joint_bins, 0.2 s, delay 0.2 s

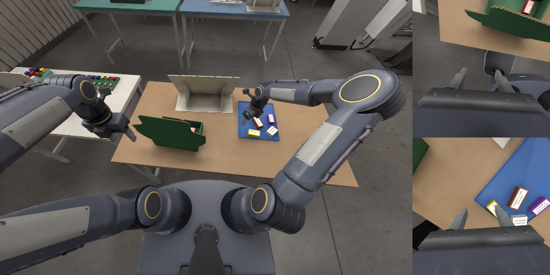R joints 17 38 18 95 -36 50 -18, 507 -231 153, 5 7 -100, 64 -77 -2, 64. L joints 5 -12 -1 117 -21 74 0, 290 309 331, 0 0 -100, -1 -100 0, 65. Torso joints 579. Base. Head 0 60. Camera 39 0 776, 50 0 -87, 0 -100 0

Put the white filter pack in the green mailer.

134 133 111 106 147 141 170 157 128 128 128 128 128 128 128 150 128 128 128 128 128 128
